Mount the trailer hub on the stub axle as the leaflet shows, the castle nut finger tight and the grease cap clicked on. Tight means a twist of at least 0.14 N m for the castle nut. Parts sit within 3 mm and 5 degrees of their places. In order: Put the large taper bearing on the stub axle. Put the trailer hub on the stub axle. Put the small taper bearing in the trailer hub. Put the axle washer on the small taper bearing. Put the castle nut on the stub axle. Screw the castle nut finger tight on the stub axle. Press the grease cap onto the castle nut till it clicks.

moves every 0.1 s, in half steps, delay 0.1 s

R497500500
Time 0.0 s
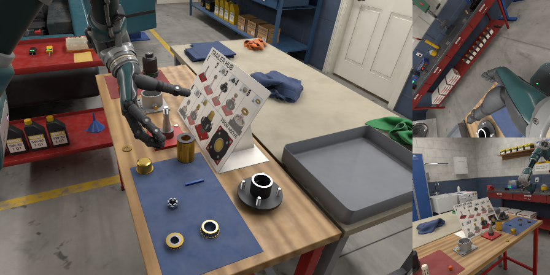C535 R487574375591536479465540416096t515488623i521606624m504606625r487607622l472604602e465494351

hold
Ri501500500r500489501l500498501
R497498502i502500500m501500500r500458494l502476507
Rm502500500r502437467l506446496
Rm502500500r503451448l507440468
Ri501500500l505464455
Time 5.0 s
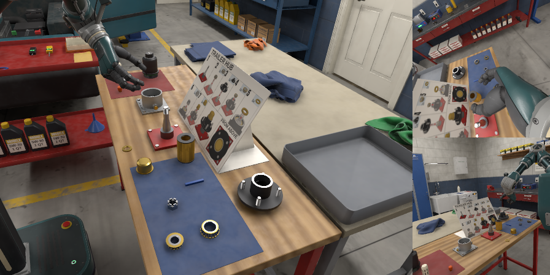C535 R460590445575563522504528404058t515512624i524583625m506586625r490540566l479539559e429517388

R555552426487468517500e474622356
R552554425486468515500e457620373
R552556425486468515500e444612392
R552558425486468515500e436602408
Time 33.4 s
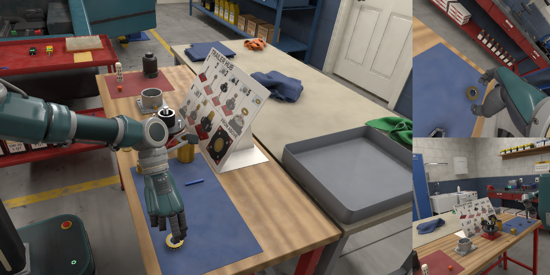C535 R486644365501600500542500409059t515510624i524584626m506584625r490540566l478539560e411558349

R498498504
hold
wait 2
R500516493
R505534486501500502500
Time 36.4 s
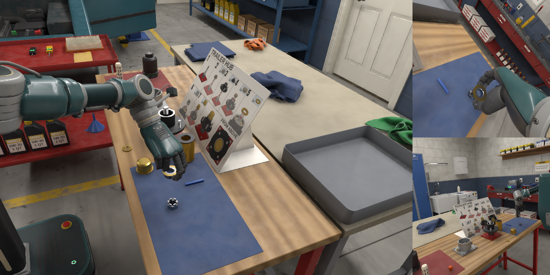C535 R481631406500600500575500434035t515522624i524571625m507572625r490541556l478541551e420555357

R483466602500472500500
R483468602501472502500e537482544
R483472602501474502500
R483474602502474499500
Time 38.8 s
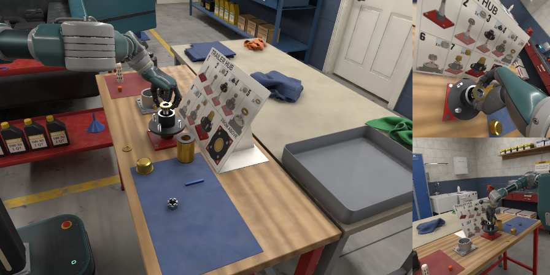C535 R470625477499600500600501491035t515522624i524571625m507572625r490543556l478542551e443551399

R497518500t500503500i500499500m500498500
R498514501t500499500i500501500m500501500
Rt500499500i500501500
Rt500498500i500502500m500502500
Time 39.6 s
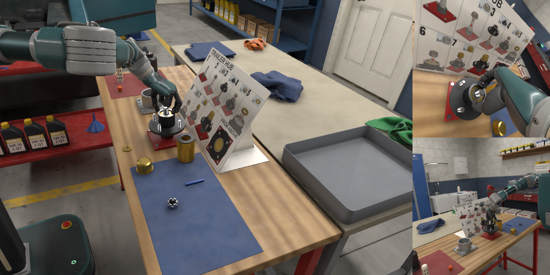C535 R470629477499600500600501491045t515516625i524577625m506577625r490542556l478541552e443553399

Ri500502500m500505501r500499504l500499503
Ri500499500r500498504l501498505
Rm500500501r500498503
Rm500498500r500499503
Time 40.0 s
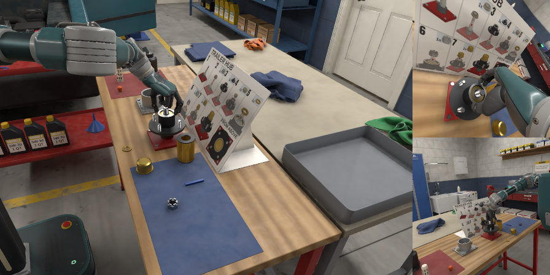C535 R470630477498600500600502491052t515514625i524580625m506582626r490540562l478539557e443553399

Rm500497500
Rr500501501l500500501
R497498500r500501501
Rr500501501
Rr500500501
Rr500500501
R498492501
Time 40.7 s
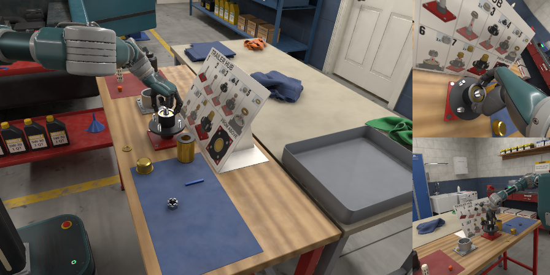C535 R470629476499600500600501491051t515514625i524580625m506580626r490540566l479539560e443553399

R498480501
R497470500
R496468501
R496472501
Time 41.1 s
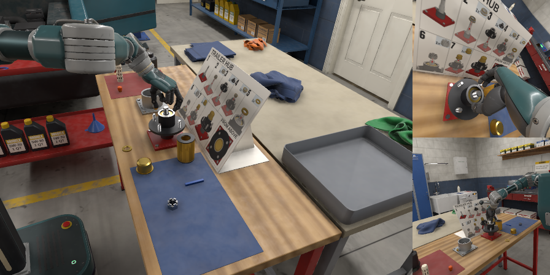C535 R470624476499600500600501491050t515514625i524580625m506579626r490540566l479539560e443550398

R497480502
R498488501
hold
hold
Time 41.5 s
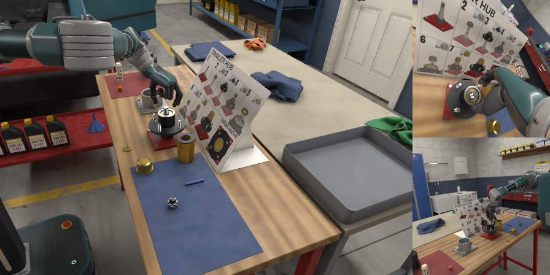C535 R470621476498600500600502491050t515514625i524580625m506579626r490540566l479539560e443549398

hold
Rt500499500i500501501m500499499
Rt500494501i498507502m499489495
Rt500485501i495517501m499474480
Rt500478499i494520499m500469462
Rt500481497i494516496m500479459
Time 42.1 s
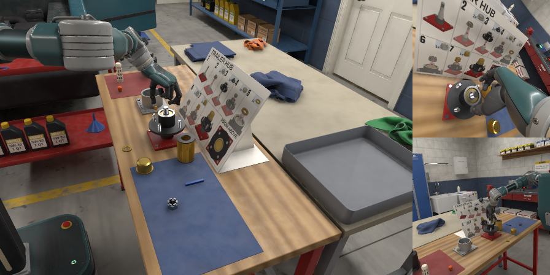C535 R470621476498600500600502491061t515499626i519597626m505552603r490540566l479539560e443549398

Ri496509497m501492473
hold
Rm500499496
hold
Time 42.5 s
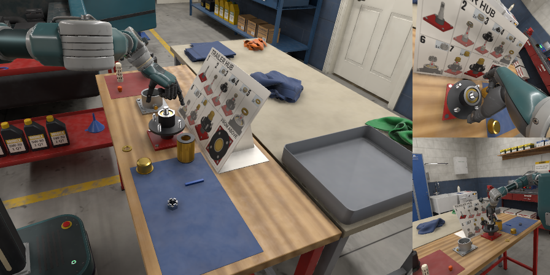C535 R470621476498600500600502491072t515488623i515606623m506543575r490540566l479539560e443549398

Rm500500499
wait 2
R491498484499504498500t500508502i500492502
R482502466499510498500t500514502i500486502
R466508446500518500500t500515500i500483497
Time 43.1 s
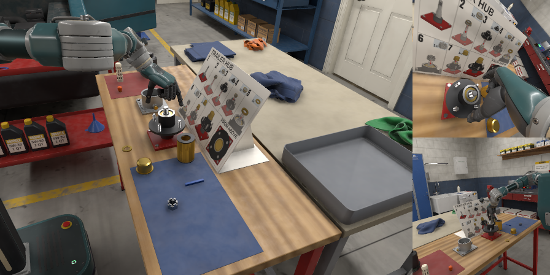C535 R469622473499600500599501487060t515495624i515598625m506543574r490540566l479539560e442549395

R448518439500522500500t500512494i500487492
R429530447499526498500t500511488i500489485e495512479
R417542464499528498500t501511484i501491486
R415550482499528498500t500505491i500497493
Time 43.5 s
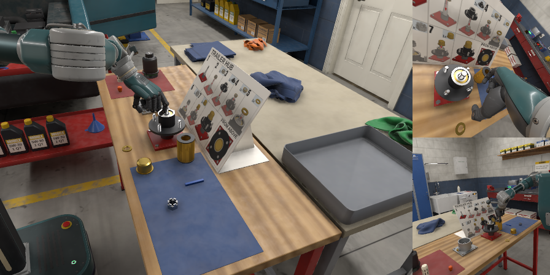C535 R455628461500600501595500469033t516513613i516579610m506543574r490540566l479539560e441552391

R419560490498526501500t500503495i500500499
R425568495498526501500t499505499i500496500m500500499r500500499l500500499
R434572498500526500500t500502498i500498499m501500500r500501500l501500500
R450568499500522500500t500504499i500496499m500500499l500500499
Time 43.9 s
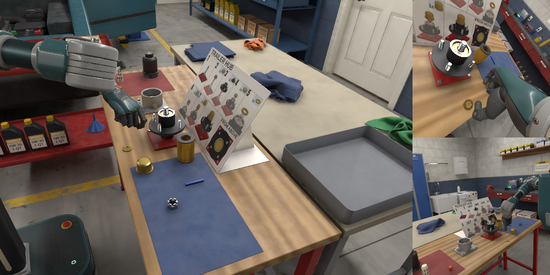C535 R439642460500600501587500451027t515518608i516576608m506544574r490540565l479539559e443563400

R469556498499518498500t501499499i500501499m500500501r500500501l500500501
R482538499499512498500
R490522500500506500500
R494510499
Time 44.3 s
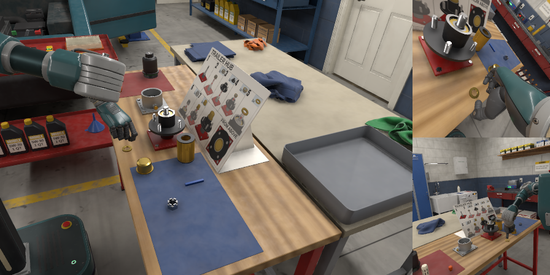C535 R435651459501600500582499443028t516517607i516577608m506544575r490540566l478539560e443570405

Rl500500499
Rm500500499
hold
hold
R502512499498502501500
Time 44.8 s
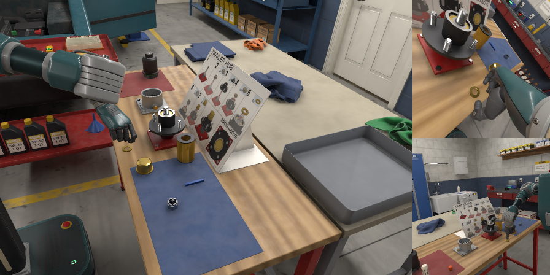C535 R435652459501600500582500443028t517517607i516577608m506544574r490540566l478539559e443571405

R506528495
R506536495
R504534495t500504499i500497500
R500526497t501509499i501492500
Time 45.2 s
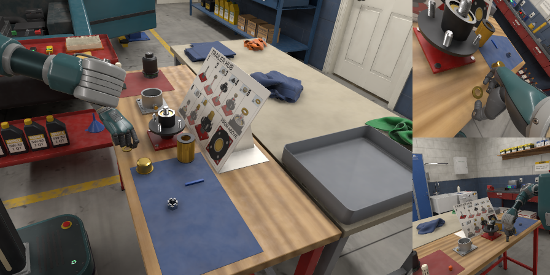C535 R436659458500600499582500442027t516518607i516576608m506544574r490540566l478539559e443574405

R498518501t501509500i501493500
R498508501t500502499i500499499m500500499r500500499
Rt499496500i500498500m500500501
Rm500500501
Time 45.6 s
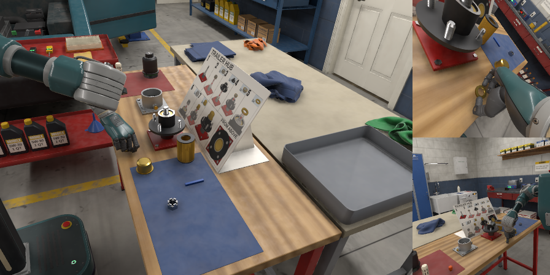C535 R436661458500600500582500442019t517523606i517570607m506544574r490540566l478539559e442575405

Rt500500499i501495499m500500498r500500498l501501498
Rt500503500i501495499m500500497r500500497l501501497
Rt500503500m500500497r500500497
Rt500503500i500496500m500500497r500500497l500500498
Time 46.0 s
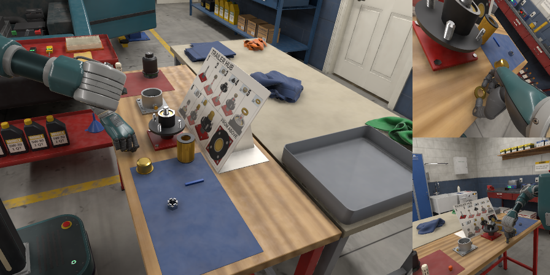C535 R436661458500600500582500442017t516523606i518567607m506544571r490540563l479540557e442575405

Rt500504499i500496499m500500497r500500497l500500498
Ri501495499m500500497r500500497l500500498
Rm500500497l500501498
Rm500500497r500501498l500501498
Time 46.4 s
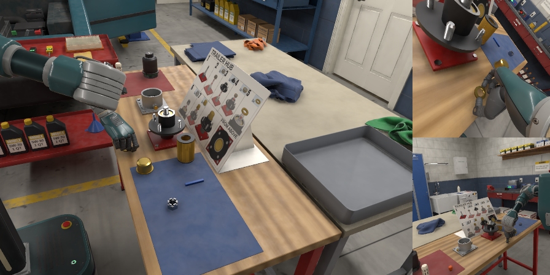C535 R436661458500600500582500442017t517524607i517567608m506544568r490540560l479540554e442575405

R498494501
R498486501m500501498l500501499
R498478501t500502498r499501499
R500470503500498500500
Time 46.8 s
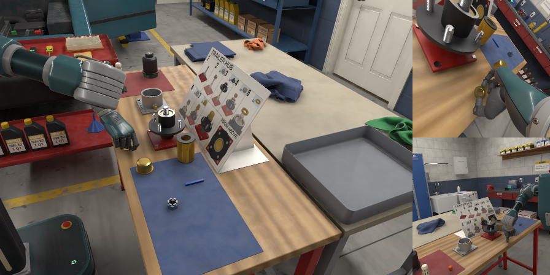C535 R437658458500600500582500442017t517524607i518567609m506544565r490541558l478541552e443573405

R508450507500494500500
R518430511500490500500
R532416516500488500500
R545410524500486500500e502434486
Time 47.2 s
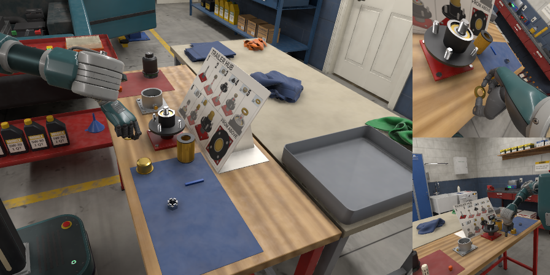C535 R441644460500600500585500448017t517524607i518568609m506545565r490542558l478542552e443565402

R557412530500484500500
R566418536499484498500
R574432540499486498500
R581446543500486500500
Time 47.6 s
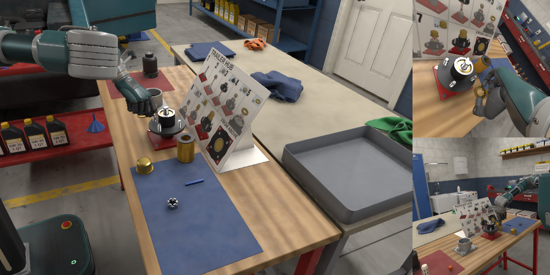C535 R456627468500600499591499458017t517524607i518568609m506545565r490542558l478542552e443553401

R575470539500488500500
R564492533499490498500
R541506522500492497500
R521508512
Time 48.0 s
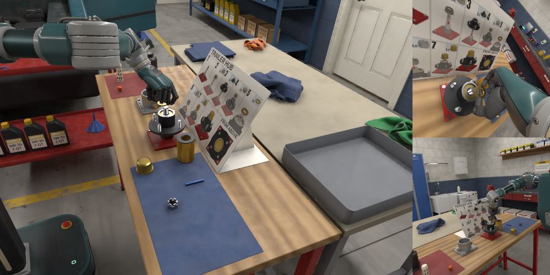C535 R470624475500600499594500465017t517524607i518568609m506545565r490542558l478542552e444551404

R507506502502498499500
R498502501
hold
hold
hold
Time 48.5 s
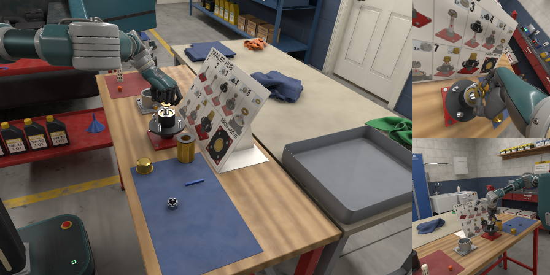C535 R471625476500600500594499466017t517524607i518568609m506545565r490542558l478542552e444552404

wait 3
R497500500
hold
hold
Rt499501499i501494496
R497500502
R495504504498500497500
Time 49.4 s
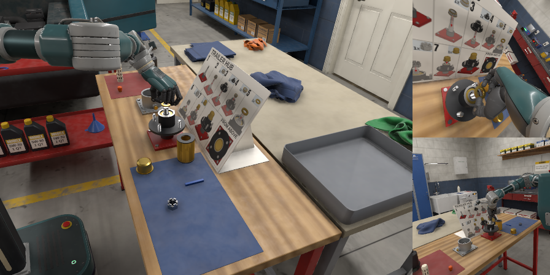C535 R471625475500600500594499466017t517523607i518567607m506545565r490542558l478542552e444552404

R494510502495500494500
R494516502495500494500
R496520501
R497522500
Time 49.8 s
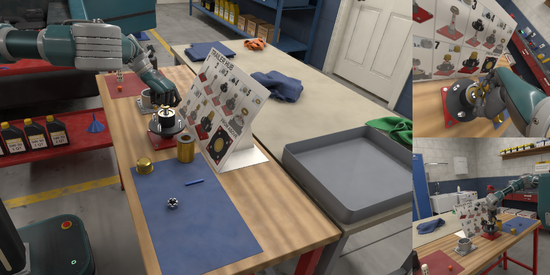C535 R470629476504600497594495466018t517523607i518567607m506545565r490542558l478542552e444553407

R497522500t499502499i500496499
R496520501t500501500i500499500
R497514502t500499500i500501500
R498506501t500498500i500501500
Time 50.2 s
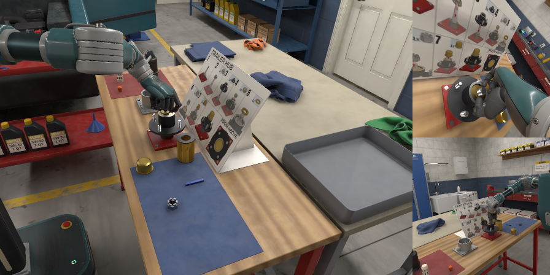C535 R470633476504600497594495466018t517523607i517567607m506545565r490542558l478542552e445556407

Rt500497500i500502500
Rt499495500i499508500m500499504r500499503l500498502
Rt499497499m500500506r500499504l500499503
Rm500500506l501497504
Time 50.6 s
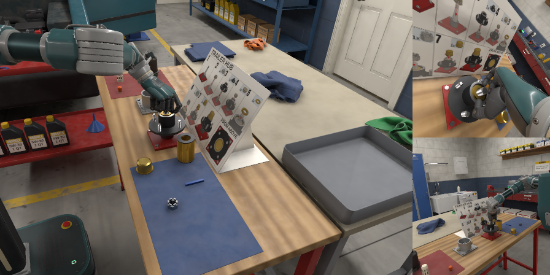C535 R470633475504600497594495466026t516518607i517574607m506544568r490541560l478540554e445556407

Rm500500505r500500502l501498503
Rr500500502l501499503
Rm500500502r500500502
R497496502m500500502r500500502
R497484502r500500502l500500501
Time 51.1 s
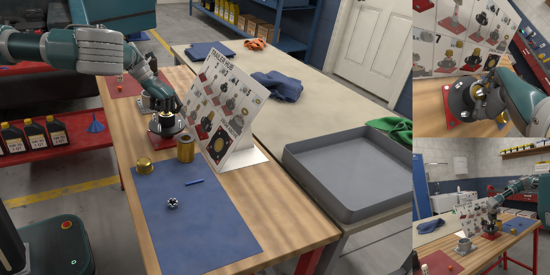C535 R470633475504600497594495466026t516518606i516575607m506544573r490541564l479538558e445556407

R498468501r500500502
R497456500l500501501
R494454499
R496464501
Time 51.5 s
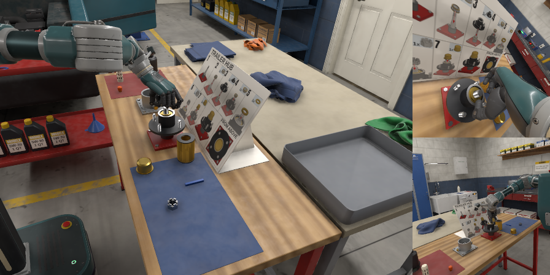C535 R470626475504600497594495466026t516518606i516575607m506544574r490541566l479539559e444552406

R498476501
R498490501
hold
hold
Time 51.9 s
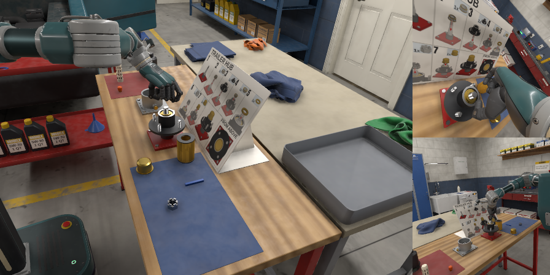C535 R470622476504600497594495466026t516518606i516575607m506544574r490541566l479539559e444550405

Rt501500501i500501502
Rt501495508i498507510
Rt502486515i498518516
Rt499476515i499523513
Rt500476508i501517506
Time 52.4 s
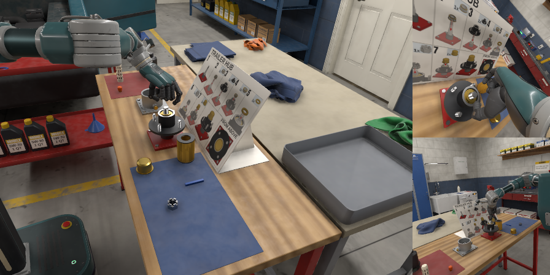C535 R470622476504600497594495466044t518508619i514591622m506544574r490541566l479539559e444550405

Rt500484501i501509500
Rt499494499i501504499
Ri500503499
hold
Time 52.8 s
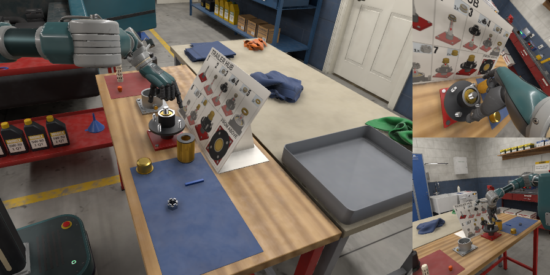C535 R470622476504600497594495466072t516488623i515606623m506544574r490541566l479539559e444550405

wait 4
R491498484500498500500t499509501i500490502
R483500463500496500500t499514501i500484502
R478504439500492500500t500515501i500484501
R477508420500488500500t500512500i500488500
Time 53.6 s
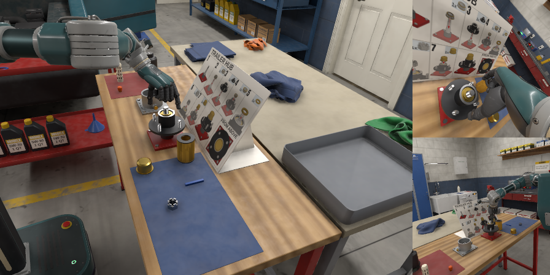C535 R468622470504600497595495468054t515499624i515593626m506544574r490541566l479539559e443550397

R481512410501486502500t500513500i500489500
R489516404501488502500t500513500i500488500e454504390
R498518402501488502500t500510499m500500499r500500499l500500499e445504394
R505520405501486502500t500499500i500499500m500499500r500499500l501500500e435512394
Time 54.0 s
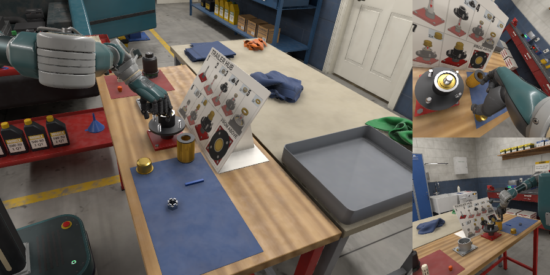C535 R466625450503600498597496477030t515515625i515578626m506544574r490541566l479539559e433551374

R510524406501486502500t500501500i500499500
R515524405500488500500t501510499i501487498m500500499r500500499l501500500
R519526407500488500500t502525495i503474494m500500497r500500497l500500498
R522526407501486502500t500501500i499500500m500501500r500500501l500500501
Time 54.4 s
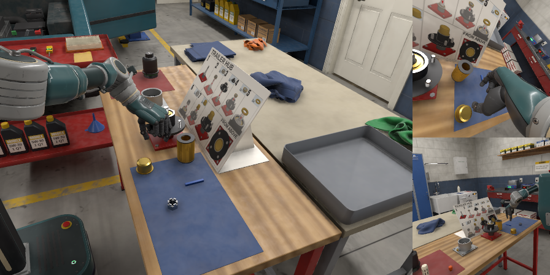C535 R469631429502600499599498487018t516523624i516568624m506543573r490540565l479539559e418556355

R524528408501486502500t499491501i498513502l500500501
R526530410500488500500m500500502
R527530411500488500500
R526528414501488502500
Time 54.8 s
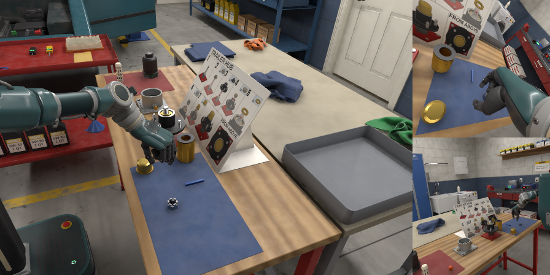C535 R475637409501600499600499497025t515519624i515575625m506544574r490540566l479539560e404559344

R521522427500490500500
R516518444502492499500
R508512464502494499500
R503506478
